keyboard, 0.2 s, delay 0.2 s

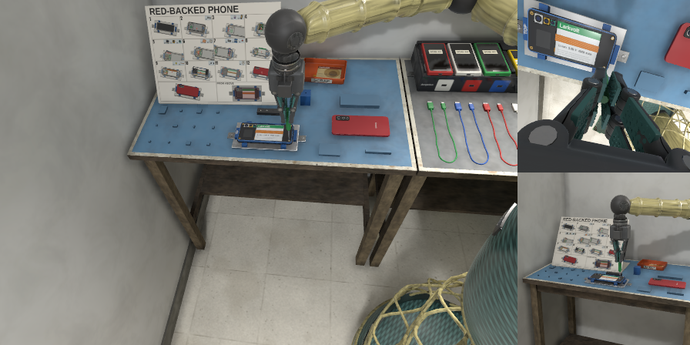R 19 626 648, 0 100 1, 99 0 -16, 6. Base. Camera 1585, -8 81 59, 100 9 0

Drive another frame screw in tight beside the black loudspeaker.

> r11 w1 x6
